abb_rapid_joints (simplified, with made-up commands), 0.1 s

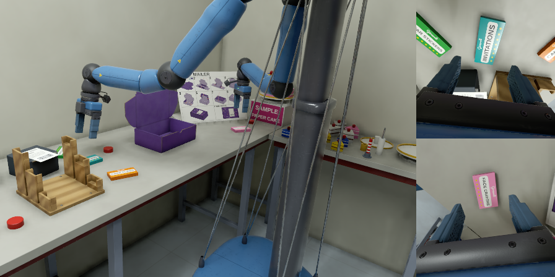R joints 31 -4 109 0 -105 90, 365 -384 127, 0 0 -100, 86 -50 0, 76. L joints 15 30 61 -11 -88 71, 598 398 124, 1 20 -98, -100 7 1, 80. Torso joints 762. Camera -442 1144 559, 51 -79 -34, -82 -56 6
T_ROB_R: MoveAbsJ [30.7,-3.7,109.2,0.1,-105.2,89.5], v10, fine, tool0;
T_ROB_R: g_MoveTo 75.6;
T_ROB_L: MoveAbsJ [14.9,30.4,61.2,-11.0,-88.3,71.3], v10, fine, tool0;
T_ROB_L: g_MoveTo 79.6;
Set_torso [761.5];

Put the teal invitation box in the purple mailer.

T_ROB_R: MoveAbsJ [32.3,-3.5,108.9,0.0,-105.4,89.4], v150, fine, tool0;
T_ROB_L: MoveAbsJ [14.8,30.4,61.0,-11.1,-87.8,71.0], v20, fine, tool0;
